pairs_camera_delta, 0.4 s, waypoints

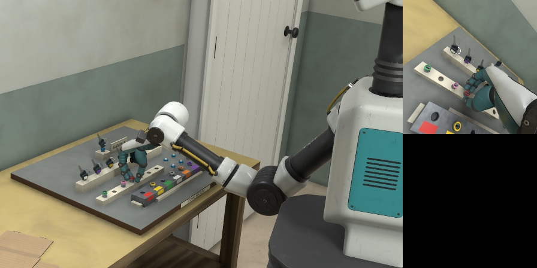R -188 116 1586, -9 92 37, -84 -27 47, 14, tips 15 32 124, 24 61 125, 7 61 126, -9 40 66, -21 39 59. Base. Camera 773, 9 -92 -38

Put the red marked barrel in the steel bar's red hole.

position x=+0 y=-1 z=+0 rotation rx=+0.0 ry=-0.2 rz=-0.1 grip=-14 thumb thumb_x=+0 thumb_y=+3 thumb_z=+0 index index_x=+0 index_y=-8 index_z=+0 middle middle_x=+0 middle_y=-9 middle_z=+0 ring ring_x=+0 ring_y=+0 ring_z=+0 little little_x=+0 little_y=+0 little_z=-1 | base forward=+0 left=+0 turn_left=+0.0
